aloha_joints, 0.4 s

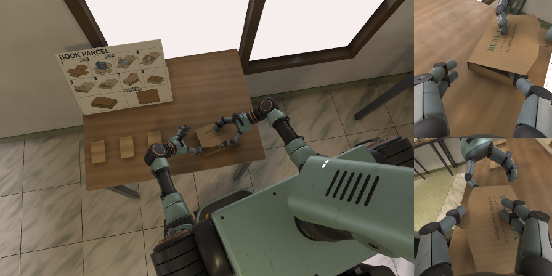R joints 3 0 75 62 -83 4, 423 -35 83, 2 87 -49, 97 -13 -20, 64, tips 0 -41 146, 12 40 146, -12 38 147. L joints 3 0 74 54 -69 2, 469 65 47, 22 -75 -62, -95 -30 3, 93, tips 0 56 145, 12 -54 146, -12 -54 147. Torso joints 801. Base. Camera 116 178 1151, 29 -14 -95, -40 -92 2
[0.051, 0.007, 1.296, 0.940, -1.213, 0.037, 0.73, 0.000, 0.056, 0.145, 0.012, -0.054, 0.146, -0.012, -0.054, 0.147, 0.052, 0.003, 1.311, 1.075, -1.454, 0.064, 0.51, 0.000, -0.041, 0.146, 0.012, 0.040, 0.146, -0.012, 0.038, 0.147, 0.801, 0.000, 0.000, 0.000]

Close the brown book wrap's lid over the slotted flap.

[0.042, 0.002, 1.294, 0.928, -1.186, 0.010, 0.61, 0.000, 0.047, 0.146, 0.012, -0.054, 0.146, -0.012, -0.054, 0.147, -0.037, -0.011, 1.392, 1.057, -1.348, -0.129, 0.51, 0.000, -0.041, 0.146, 0.012, 0.041, 0.146, -0.012, 0.039, 0.147, 0.801, 0.000, 0.000, 0.000]
